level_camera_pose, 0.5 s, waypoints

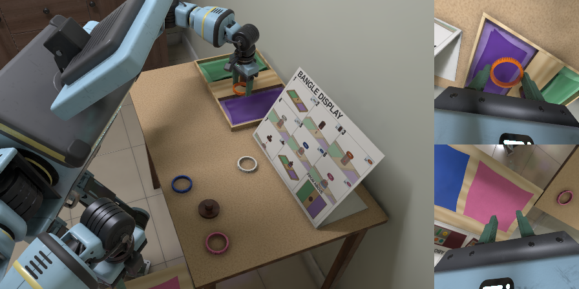R -181 792 356, 1 100 1, 48 -1 88, 40. L 99 898 1127, -1 100 0, -57 -1 82, 66. Base. Camera 1011, 1 73 68, 100 -1 0
R455698339501600501548499588040 L525724532499600500443499582066 B500500500

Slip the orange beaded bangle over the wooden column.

L531724566499600501442499582056
